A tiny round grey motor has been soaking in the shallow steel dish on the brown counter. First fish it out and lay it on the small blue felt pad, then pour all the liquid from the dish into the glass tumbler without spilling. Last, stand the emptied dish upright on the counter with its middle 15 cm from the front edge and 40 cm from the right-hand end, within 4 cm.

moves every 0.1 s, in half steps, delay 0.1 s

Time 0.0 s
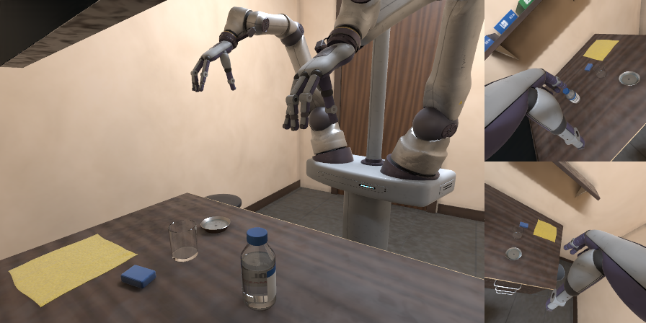C513 R479491484501600500417501444106t516488636i528615637m505616638r482616634 L536514395501600500583499556106t517512636i528385637m506384638r482384634

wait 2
Lr501510502
Lr504541499
Lr506569479
Lr505567459
Lr503539464
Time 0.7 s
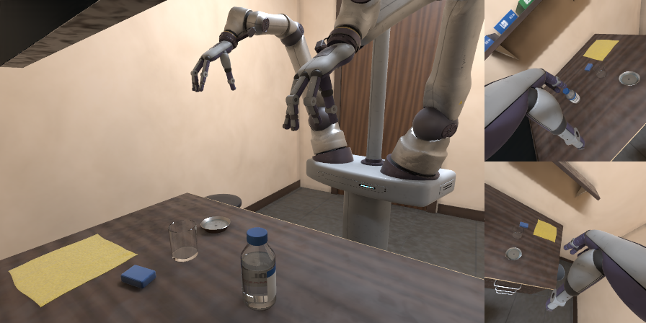C513 R479491484501600501417501444106t516488636i528615637m505616638r482616634 L536514395501600500583499556106t516512636i528385637m505384638r488453615

Lr501514480
Lr500505490
Lr500503491
L492504500501498501500t500494501i500505501m500505500
L476512499504496504500t500490501r500501497
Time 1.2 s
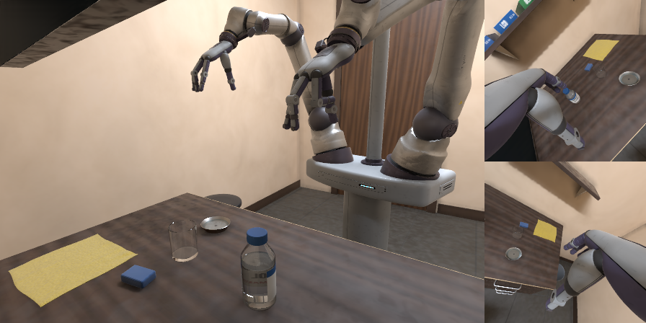C513 R479491484501600501417501444106t516488636i528615637m505616638r482616634 L535514395500600501583500556106t517511636i528387638m505386638r489469589

L456524499507492507500t500492501i499505500m500505500
L434536499510488510500i500504500m500505500
L419544499511486514500m500501500
L414548499513484516500t500492501i500502501m500503500r500500498
L412546497514484517500t500500499i500502500m500503500r500499500
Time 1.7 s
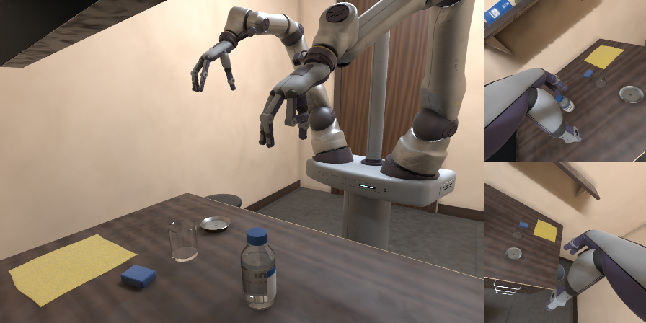C513 R479491484500600501417501444106t516488636i528615637m505616638r482616634 L517524395490599509576502565092t517501637i528393638m506392638r489469588

L408548499514484517500t500495500i500503500m500504500r500500499
L408548499514484517500t500489501i500507501m500507500r500502495
L409548497514484517500t500503500i500499500m500499500r500500501
L409548497514484517500i500498499m500498500
L409546497514484517500
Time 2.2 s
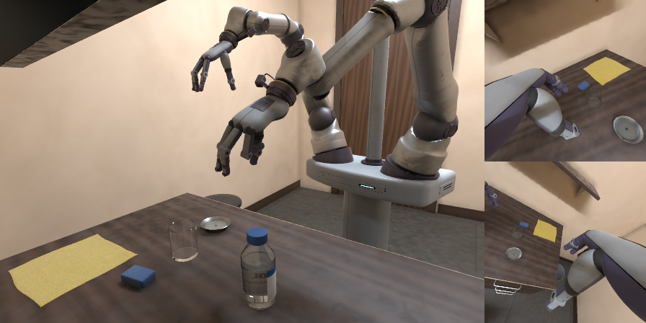C513 R479491484500600501417501444106t516488636i528615637m505616638r482616634 L492538395474594520565502576088t517499637i527396639m505395638r489469587

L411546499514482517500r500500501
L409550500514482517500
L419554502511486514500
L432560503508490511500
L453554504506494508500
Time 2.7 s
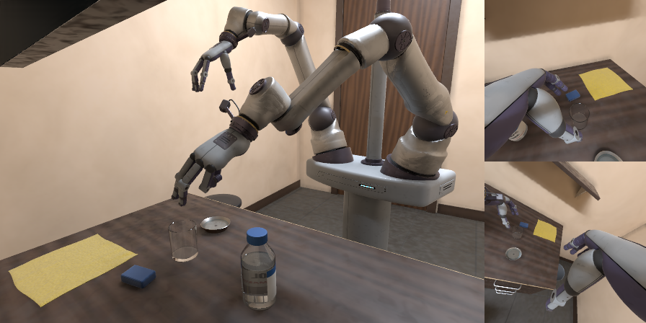C513 R479491484500600501417501444106t516488636i528615637m505616638r482616634 L470552396460588526554500584091t517502637i527395638m506394638r489469588

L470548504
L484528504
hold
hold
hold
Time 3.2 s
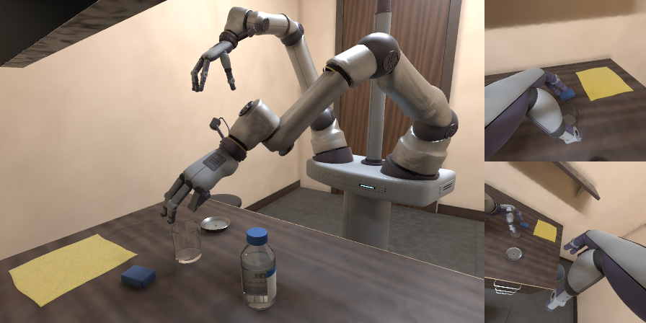C513 R479491484501600501417501444106t516488636i528615637m505616638r482616634 L466559397458587527553500585091t517502637i527395638m505394638r489469588

hold
hold
L503500497496500499500
L506498497490502493500
L510498496483506489500
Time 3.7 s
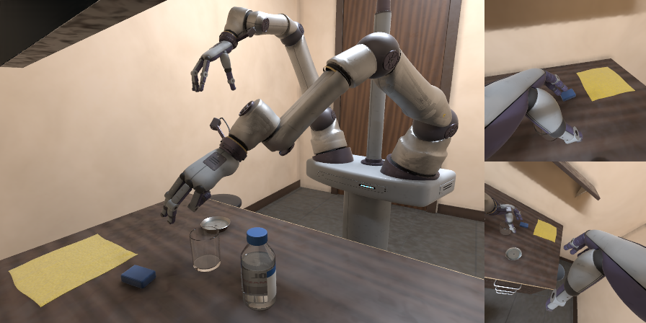C513 R479491484501600501417501444106t516488636i528615637m506616638r482616634 L466559397460588524554502584091t517502637i527395638m505394638r489469588

L513496496480508486500
L516496493477508483500
L517496494473508482500
L517498494473508482500
L517498491473508482500
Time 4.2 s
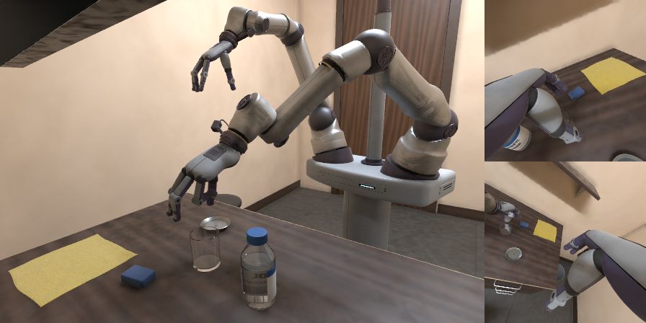C513 R479491484501600501417501444106t516488636i528615637m505616638r482616634 L471558394475597506561511578091t517502637i527395638m506394638r489469588

L516498493475508483500
L514498494476508484500
L511498494482506487500
L507500496489504492500
L503500500493502496500
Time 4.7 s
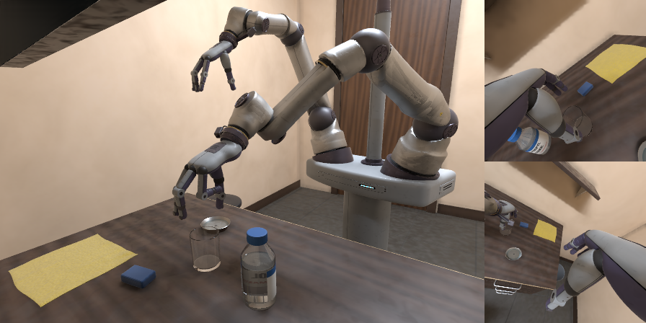C513 R479491484501600501417501444106t516488636i528615637m506616638r482616634 L475558392487599488568517572091t517502637i527395638m506394638r489469588

hold
hold
hold
hold
L500512497
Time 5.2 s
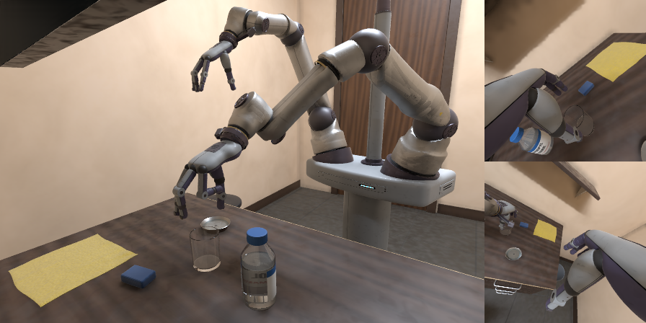C513 R479491484501600501417501444106t516488636i528615637m506616638r482616634 L475558392488598487568518571091t517502637i527395638m506394638r489469588

L500526494
L503540492
L503546492
L501552490
L501548490
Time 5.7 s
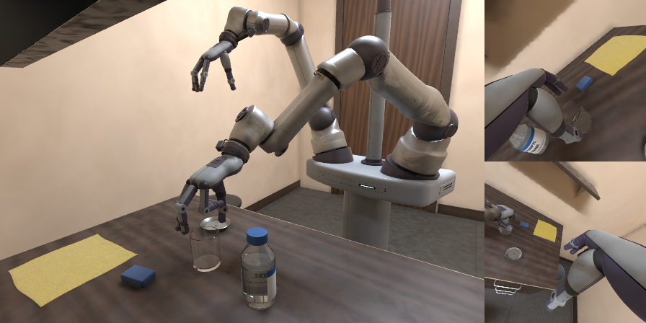C513 R479491484501600501417501444106t516488636i528615637m506616638r482616634 L475568390488598487568518571091t517502637i527395638m506394638r489469588

L503540492
L501530496
L500518497501500499500
hold
hold
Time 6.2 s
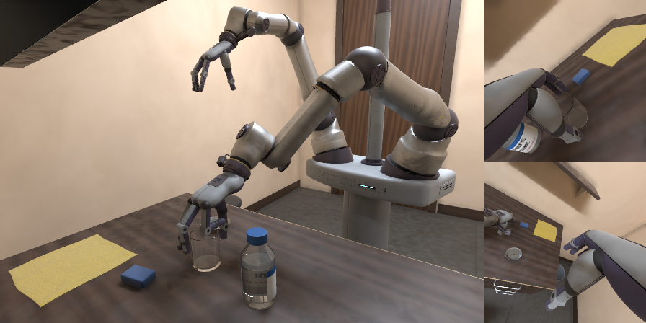C513 R479491484501600501417501444106t516488636i528615637m505616638r482616634 L476575388489599488568517571091t517502637i527395638m505394638r489469588

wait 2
Lt500498500i500504500m500503500
Lt500496500i499506500m500505500
Lt500496500i499506500m500505500
Lt500496500i499506500m500505500
Lt500496500i499506500m500505500
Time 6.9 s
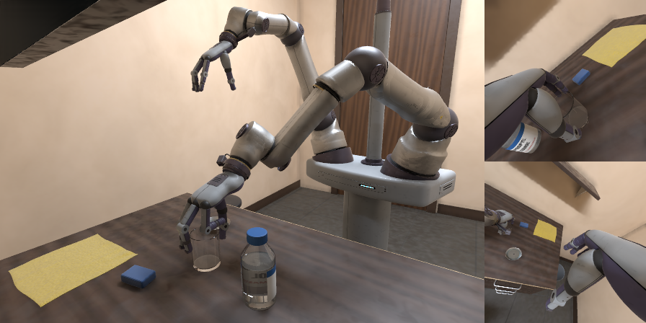C513 R479491484501600501417501444106t516488636i528615637m506616638r482616634 L476575388488599488568517571080t517498637i527402638m505400638r489469588

Lt500496500i499506500m500505500
Lt500496500i499506500m500505500
Lt500496500i499505500m500505500
Lt500496500i499505500m500505500
Lt500496500i500505500m500505500
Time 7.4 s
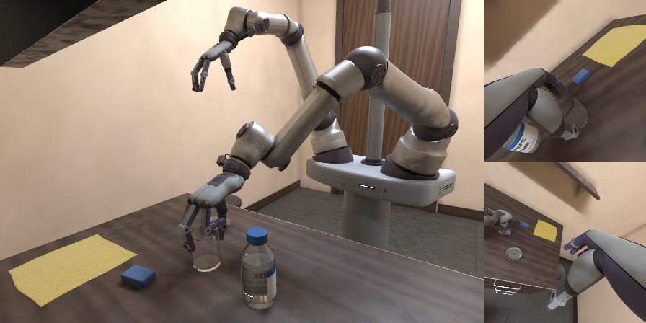C513 R479491484501600501417501444106t516488636i528615637m506616638r482616634 L476575388488599488568517571066t517492637i526411638m506408638r489469588

Lt500496500i500505500m500505500
Lt500496500i500505500m500505500
Lt500496500i500505500m500505500
Lt499500500i500501500m500501500
Lt500495500i500501500m500502500r500500499
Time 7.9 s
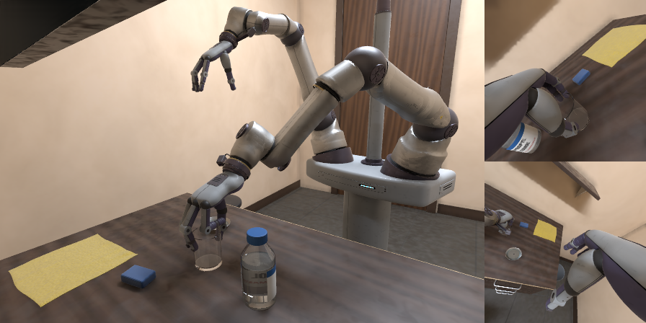C513 R479491484501600501417501444106t516488636i528615637m506616638r482616634 L476575388488599488568517571058t517489637i525416638m505414638r489469588

Lt500490500i500503500m500504499r500501495
Lt501487499i500505499m500506498
Li500506499r500501495
Lt501487499i499507499m500507498r500501495
Lr500501495
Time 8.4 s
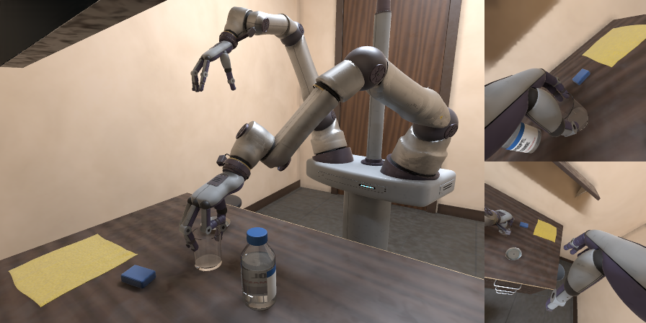C513 R479491484501600501417501444106t516488636i528615637m506616638r482616634 L476575388488599488568517571056t517487637i525416638m506414638r489471582

Lr500501495
L500498500r500501495
L497490506r500501495
L492478514r500500495
L480466525500504500500m500507499r500500495
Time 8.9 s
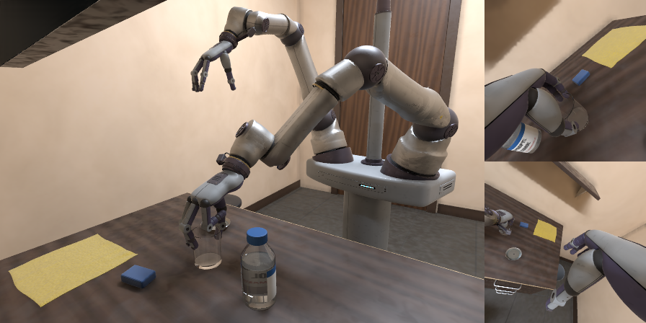C513 R479491484501600501417501444106t516488636i528615637m505616638r482616634 L475573390488599488568517571056t517487637i525416638m505414638r489472573

L470462538500508500500
L463472554500514500500
L455486565499520501500
L449496571499524501500
L448498572500524500500
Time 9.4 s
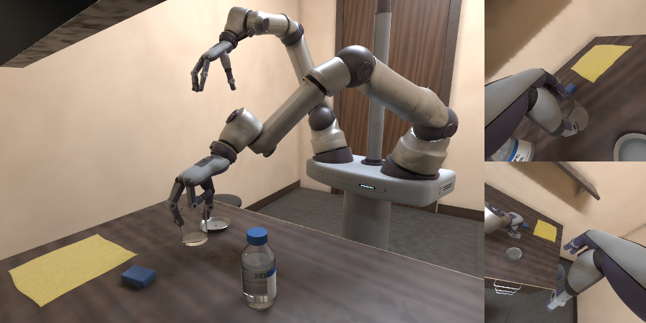C513 R479491484501600501417501444106t516488636i528615637m505616638r482616634 L464567404486598489578517560056t517488637i525416638m505414638r489472570

L448498575501526501500
L446498574500526503500
L448500569499524501500
L451504569500522500500
L462514555500516500500
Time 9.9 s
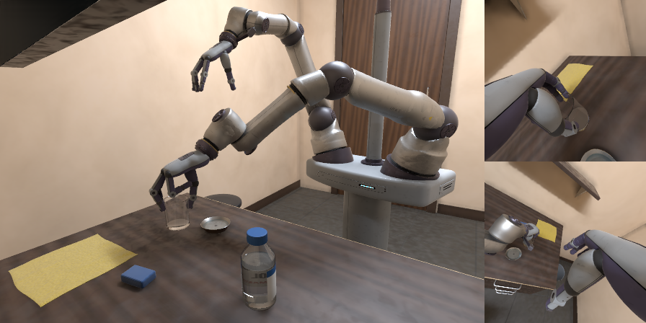C513 R479491484501600501417501444106t516488636i528615637m505616638r482616634 L450567424484598493590517541056t517488637i525416638m505414638r489472570

L472526540499510501500
L479530527
L484526518501500501500
L490520510
L496512501
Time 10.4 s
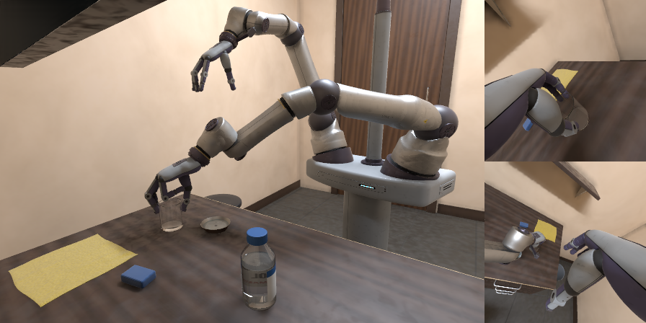C513 R479491484501600501417501444106t516488636i528615637m506616638r482616634 L445574432483598494591518537056t517488637i525416638m505414638r489472570

L500506500
hold
hold
hold
Lt500493500i500503500m500503500
Lt499500500i500501500m500501500
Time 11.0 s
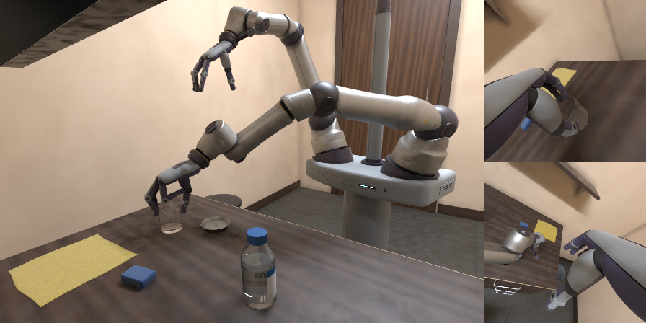C513 R479491484501600501417501444106t516488636i528615637m505616638r482616634 L445575432483598494591518537056t517488637i525416638m506414638r489472570

Lt500501500i500499500m500499500
Lt500501500i500498500m500498500
Lt500502500i500498500m500498500
Lt500503500i500497500m500497500
Lt500507500i501490500m500491500r500500507
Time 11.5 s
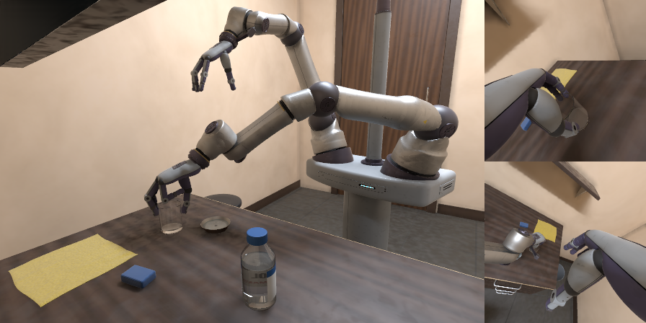C513 R479491484501600501417501444106t516488636i528615637m505616638r482616634 L445575432483598494591518537061t517490637i526414638m505411638r489472570

Lt500511500i501485500m500486500r500499510
Lt500515500i502483500m500483500r500499510
Lt500510500i501487500r500498510
Lt500504499m500494499r500498508
hold
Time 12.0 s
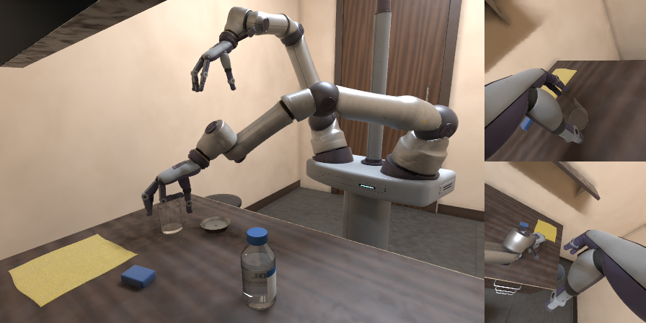C513 R479491484501600501417501444106t516488636i528615637m506616638r482616634 L445575432483598494591518537097t517507637i528393638m505392638r489471584

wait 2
Lr500500501
hold
L500494500
L500482500
L501462501
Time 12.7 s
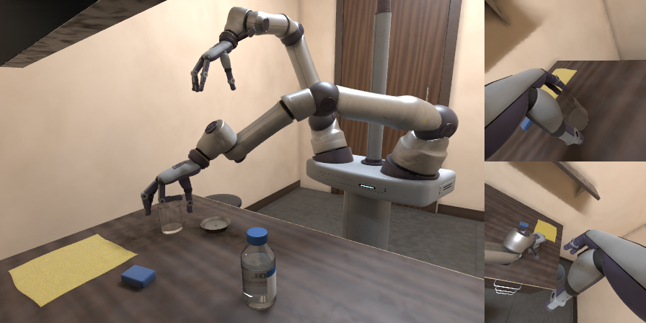C513 R479491484501600501417501444106t516488636i528615637m505616638r482616634 L445574432483598494591518537098t517506637i528391638m506391638r489470588

L504444501
L508436503
L514436503
L518444501
L520460500
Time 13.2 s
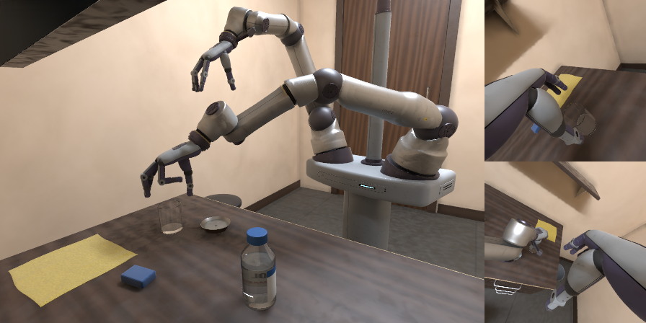C513 R479491484501600501417501444106t516488636i528615637m506616638r482616634 L447558432483598494591518537098t517506637i528391638m505391638r489470588

L517480500
hold
hold
hold
hold
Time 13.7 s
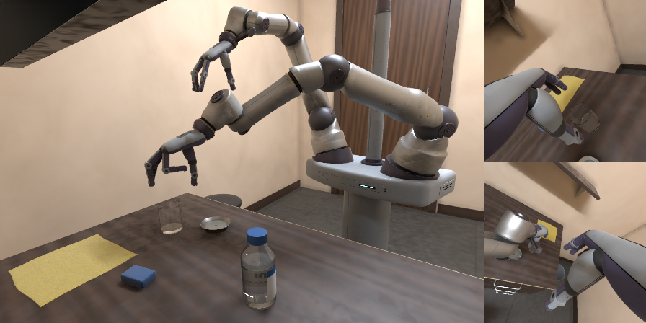C513 R479491484501600501417501444106t516488636i528615637m505616638r482616634 L450555432483598494591518537098t517506637i528391638m506391638r489470588

Lm500501500
Lt500501500i500498500m500514500
Lt500504500i501496500m500543491
Lt500505499i501495499m500556478
Lt500504499m500552464
hold
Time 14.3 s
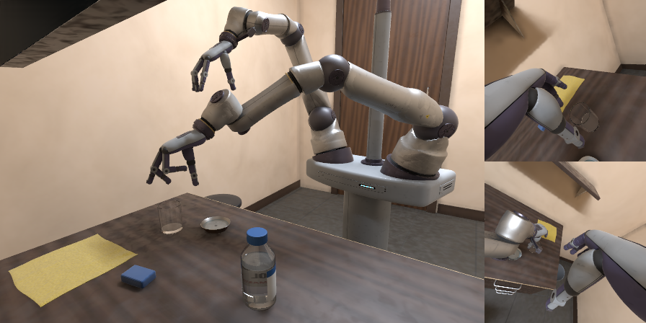C513 R479491484501600501417501444106t516488636i528615637m506616638r482616634 L450555432483598494591518537077t517511636i528386638m506451616r489470588

hold
Lm500504493
Lm500502497
L501500499t500490501i500505501
L507504499501498499500t500485501i499511501
L513508496501494499500t500486501i499513501
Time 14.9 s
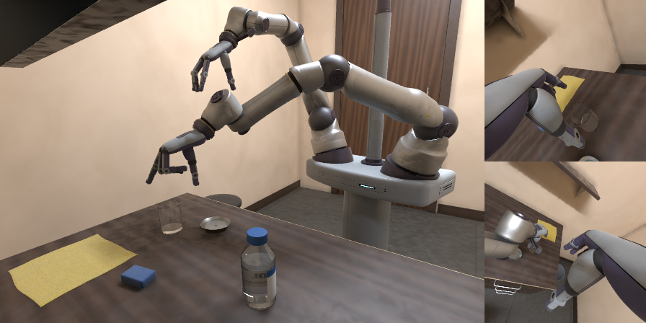C513 R479491484501600501417501444106t516488636i528615637m505616638r482616634 L450555432483598494591518538063t517506637i528389638m505464599r489470588

L518510496500492497500t500490499i499511500
L524514496501490496500t500491493i499510498
L528518494503488494500i499509493
L534522491503486494500t500496491i500507491
L538524490503484494500t500497494i500505492
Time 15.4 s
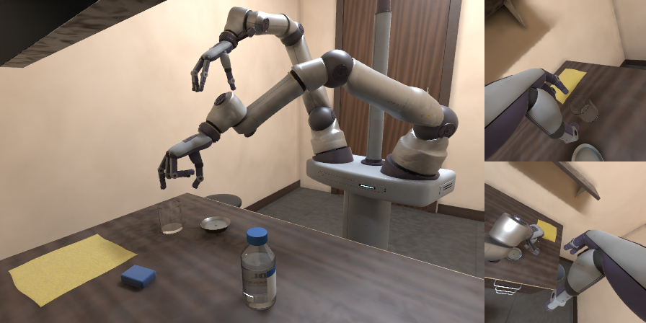C513 R479491484501600501417501444106t516488636i528615637m506616638r482616634 L456558431487599494588514546037t517489631i526408634m506464599r489470588

L541528490504482493500t500493497i500506500m500501498r500500498
L541530490504482493500t500500498i500501497m500499500r500499500
L538530490503484494500t498501499m500499500
L533536493503486494500t500503499m500500501r500500501
L528542494503488494500i500499498
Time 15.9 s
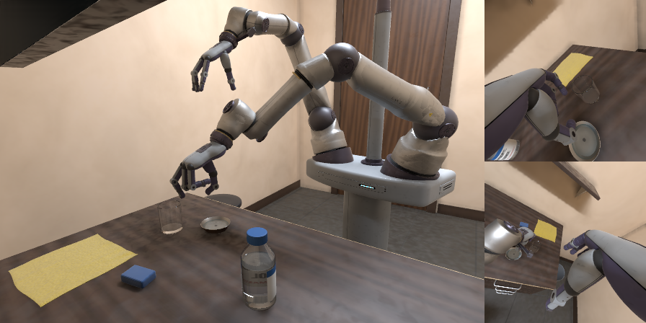C513 R479491484501600500417501444106t516488636i528615637m505616638r482616634 L467566428493600495580508560032t516486625i526411627m505463598r489469588

L521544496501492496500i500500499
L511540497
L507534499501498499500
L504526499
L501520499
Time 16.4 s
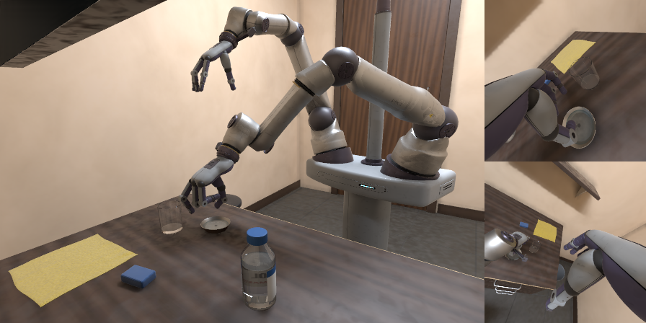C513 R479491484501600501417501444106t516488636i528615637m506616638r482616634 L472576427496600497576505564033t517487625i526411626m506464599r489469588

L500514500
hold
hold
hold
hold
hold
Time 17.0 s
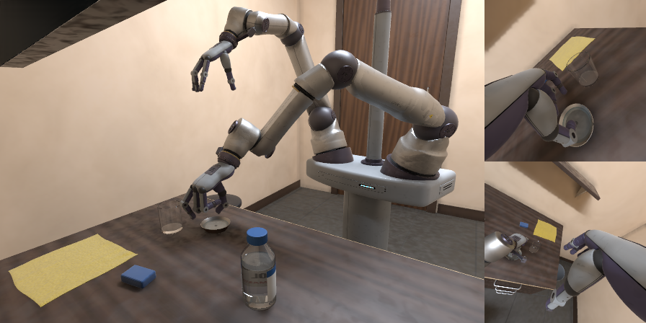C513 R479491484501600501417501444106t516488636i528615637m506616638r482616634 L472579427496600497577505564033t517487625i526411626m506464599r489469588

hold
hold
L500502500
L500506497
L500510497
L500510497500498500500
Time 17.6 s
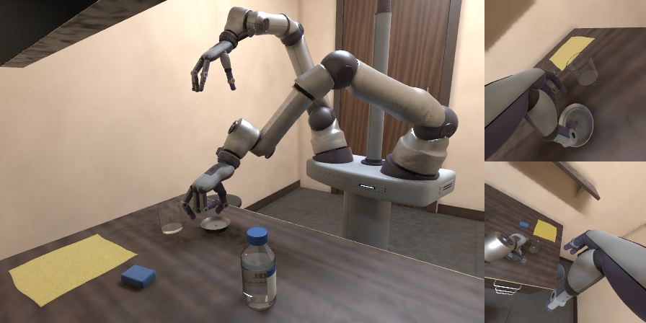C513 R479491484501600501417501444106t516488636i528615637m506616638r482616634 L472580427496600497577505564033t517487625i526411626m506464599r489469588

L501510496
L501510496
L503510497
L501510499
L500510497
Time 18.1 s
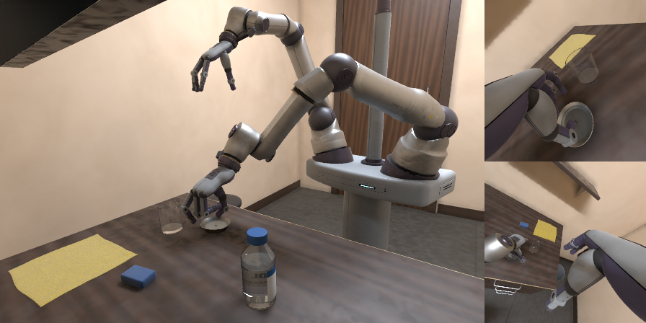C513 R479491484501600501417501444106t516488636i528615637m506616638r482616634 L472582426496600497576505565033t517487625i526411626m506464599r489469588

L499510499
L500510500
L500510500
L500510500
L500510500
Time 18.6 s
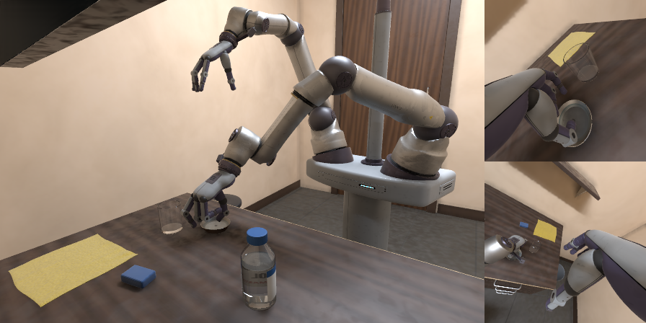C513 R479491484501600501417501444106t516488636i528615637m505616638r482616634 L472585426496600497576505565033t517487625i526411626m506464599r489469588

L500510500
L500508500
L500506500
L500506500
L500506500
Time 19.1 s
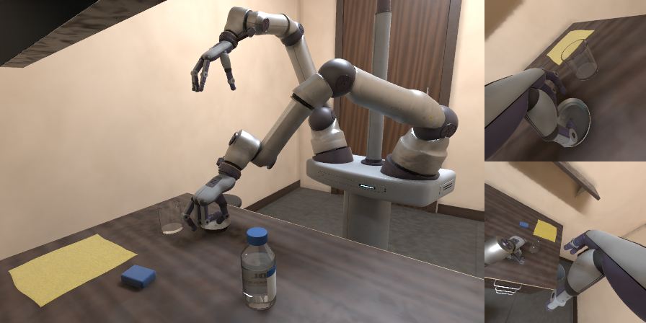C513 R479491484501600501417501444106t516488636i528615637m506616638r482616634 L472587426496600497576505565033t517487625i526411626m506464599r489469588

L500500500
hold
hold
hold
hold
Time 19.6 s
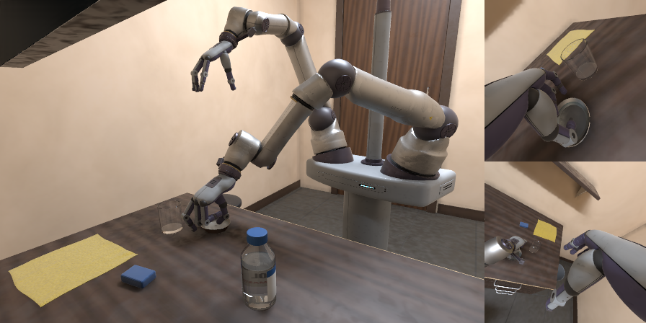C513 R479491484501600501417501444106t516488636i528615637m506616638r482616634 L472587426496600497576505565033t517487625i526411626m506464599r489469588

hold
L499500496t500499500
L496500493
L493500493
L492500494
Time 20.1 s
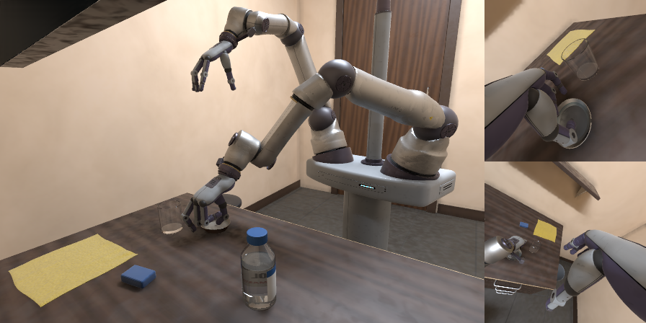C513 R479491484501600501417501444106t516488636i528615637m505616638r482616634 L471587425496600497576505565032t517487625i526411626m505464599r489469588

L490500493
L490500493
L492500494
L494500497
hold
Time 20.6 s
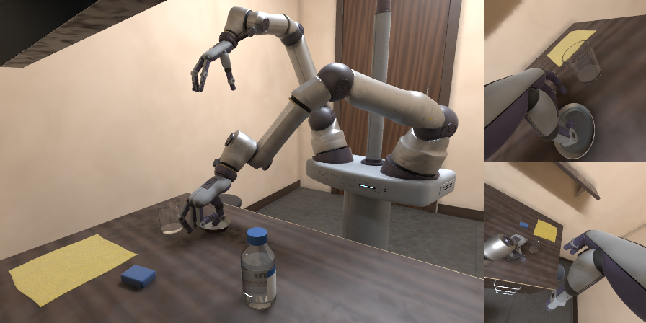C513 R479491484501600501417501444106t516488636i528615637m506616638r482616634 L469587423496600497576505565032t517486625i526411626m505464599r489469588

L499498499
L500494500
L501490501
L501486501
L501486501
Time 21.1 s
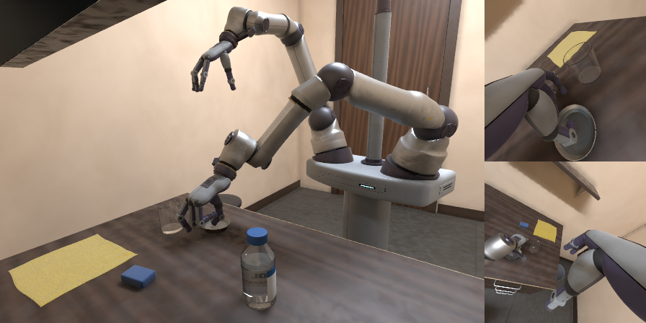C513 R479491484501600501417501444106t516488636i528615637m506616638r482616634 L469585423496600497576505565032t517486625i526411626m506464599r489469588

hold
hold
hold
L501496501t500494492i500506489
L503492503499500501500t500489489i499511488
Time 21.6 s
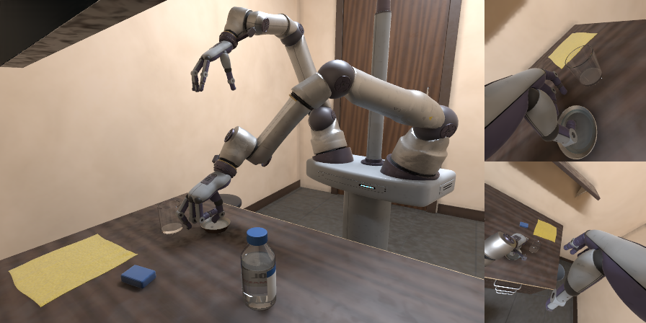C513 R479491484501600501417501444106t516488636i528615637m506616638r482616634 L469584424496600497576505565029t517484623i526413623m506464599r489469588

L506496503t500489491i499511491
L507502504499500501500t500491495i499510497
L508504506499500501500t500490497i499510499
L511504506497502503500t500489499i499512500
L510504504t500491500i499511500
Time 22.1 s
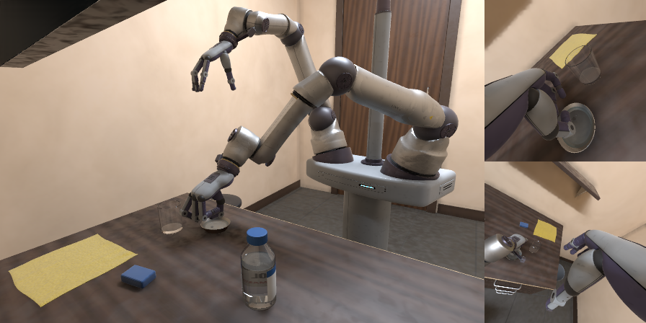C513 R479491484501600501417501444106t516488636i528615637m506616638r482616634 L471584425494600495576508564003t517467613i525431614m506464599r489469588

L510504504499500501500t500493500i499505500
L508502506497500503500t500495500i499504500
L510502504t501504499i500503498m500500499
L510504504499500501500t501499497i499509495m500501496r500501496
L507504504t500499500i500500501m500499500r500500501
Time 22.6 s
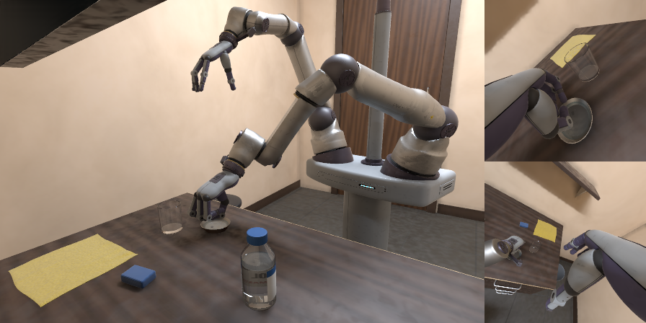C513 R479491484501600501417501444106t516488636i528615637m505616638r482616634 L474585426492599493576511564000t518462612i524441612m506464597r489470587

L507504504499500501500i500498502m500499501r500500501
L506502503t500499499i500499500m500500501r500500501
L504502501t500499500i500498500m500500501r500500501
L503502503
L503502503499500501500
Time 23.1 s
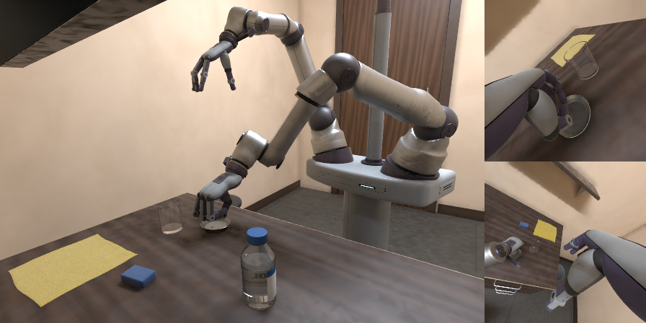C513 R479491484501600501417501444106t516488636i528615637m506616638r482616634 L475585427491599492576512564000t518459612i524439613m506464598r489470589

L501500501
hold
Lr500500499
hold
hold
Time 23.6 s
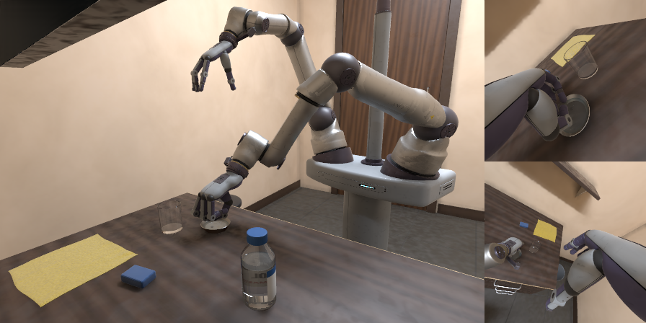C513 R479491484501600501417501444106t516488636i528615637m506616638r482616634 L475585427491599491576513564000t518459613i524439614m506464599r489470588

hold
L500502500
L500504500
L501508501503500500500
L501508501
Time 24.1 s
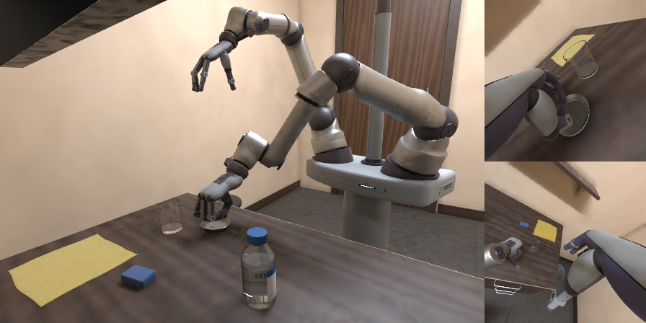C513 R479491484501600501417501444106t516488636i528615637m506616638r482616634 L475586427491599492576512564000t518459613i524439614m506464599r489470588

L500508503
L500508503
L500508503
L500508500
L500508500
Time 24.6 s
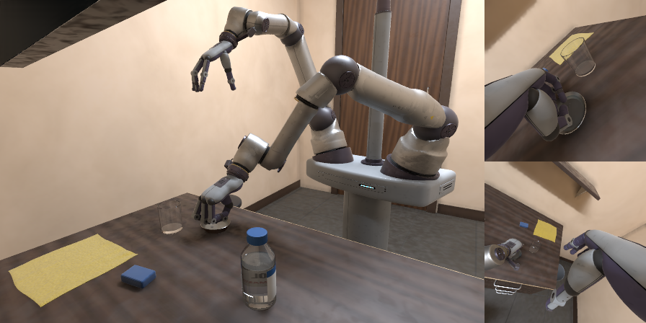C513 R479491484501600501417501444106t516488636i528615637m506616638r482616634 L475588428491599493576512564000t518459613i524439614m506464599r489470588

L500508500
L500508500
hold
L500504500
L500504500
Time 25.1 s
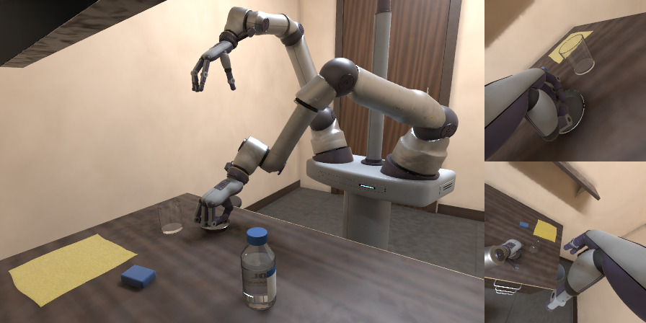C513 R479491484501600501417501444106t516488636i528615637m505616638r482616634 L475590428491599493576512564000t518459613i524439614m505464599r489470588

L500504500
L500504500
L500504500t499500500
L500504500
L500506500
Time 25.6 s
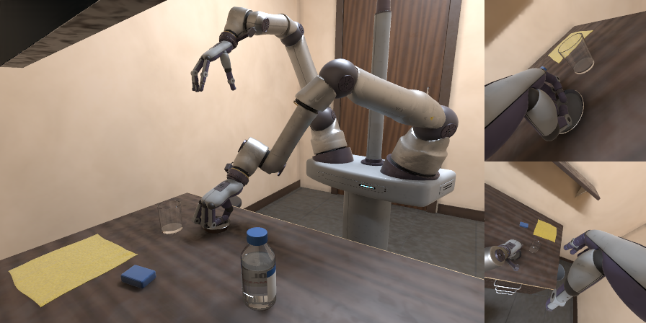C513 R479491484501600501417501444106t516488636i528615637m505616638r482616634 L475591428491599493576512564000t517459613i524439613m505464599r489470588

L500500500i500500501
hold
hold
hold
hold
